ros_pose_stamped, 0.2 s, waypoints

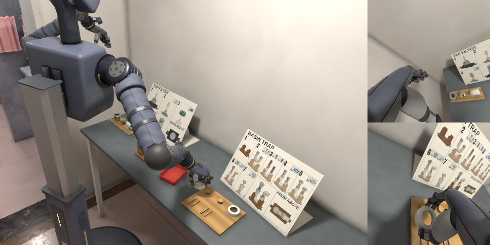R 260 -470 80, 0 0 -100, 65 -76 0, 46, tips 15 17 124, 23 78 125, 5 78 125, -10 42 57, -22 42 51. L 484 272 546, 0 0 -100, -100 0 0, 96, tips 15 12 123, 21 -106 124, 4 -106 125, -13 -107 122, -28 -104 102. Base. Camera -703 -885 1001, 77 41 -50, 48 -87 3
right_pose: {position: {x: 0.2598, y: -0.4698, z: 0.0796}, orientation: {x: 0.939, y: 0.345, z: 0.002, w: 0.002}}
right_gripper: {position: 0.0463}
right_thumb: {thumb_x: 0.0151, thumb_y: 0.0167, thumb_z: 0.1244}
right_index: {index_x: 0.0233, index_y: 0.0777, index_z: 0.1255}
right_middle: {middle_x: 0.0054, middle_y: 0.0781, middle_z: 0.1251}
right_ring: {ring_x: -0.0102, ring_y: 0.0415, ring_z: 0.0566}
right_little: {little_x: -0.0219, little_y: 0.0422, little_z: 0.0515}
left_pose: {position: {x: 0.4841, y: 0.2723, z: 0.5457}, orientation: {x: 0.707, y: -0.707, z: 0.000, w: 0.000}}
left_gripper: {position: 0.0960}
left_thumb: {thumb_x: 0.0151, thumb_y: 0.0120, thumb_z: 0.1231}
left_index: {index_x: 0.0211, index_y: -0.1057, index_z: 0.1242}
left_middle: {middle_x: 0.0040, middle_y: -0.1062, middle_z: 0.1253}
left_ring: {ring_x: -0.0125, ring_y: -0.1069, ring_z: 0.1215}
left_little: {little_x: -0.0281, little_y: -0.1044, little_z: 0.1022}
base: {forward: 0.0000, left: 0.0000, turn_left: 0.000}

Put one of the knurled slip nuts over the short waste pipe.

right_pose: {position: {x: 0.2836, y: -0.4262, z: 0.0957}, orientation: {x: 0.909, y: 0.418, z: 0.004, w: -0.002}}
right_gripper: {position: 0.0316}
right_thumb: {thumb_x: 0.0172, thumb_y: 0.0458, thumb_z: 0.1172}
right_index: {index_x: 0.0220, index_y: 0.0634, index_z: 0.1233}
right_middle: {middle_x: 0.0054, middle_y: 0.0628, middle_z: 0.1211}
right_ring: {ring_x: -0.0101, ring_y: 0.0435, ring_z: 0.0557}
right_little: {little_x: -0.0216, little_y: 0.0422, little_z: 0.0512}
left_pose: {position: {x: 0.4843, y: 0.2723, z: 0.5455}, orientation: {x: 0.707, y: -0.707, z: 0.000, w: 0.000}}
